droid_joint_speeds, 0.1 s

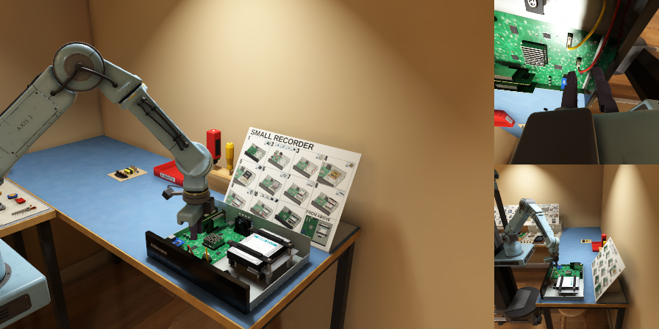R joints 23 41 -12 102 1 45 14, 509 -269 112, 1 -1 -100, -92 -40 0, 23. Torso joints 537. Base. Camera -118 -935 656, 72 58 -37, 63 -78 2

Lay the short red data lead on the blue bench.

[-0.26, -0.04, -0.21, 0.11, 0.20, -0.04, 0.63, 0.69, -0.001, 0.000, 0.000, 0.00]
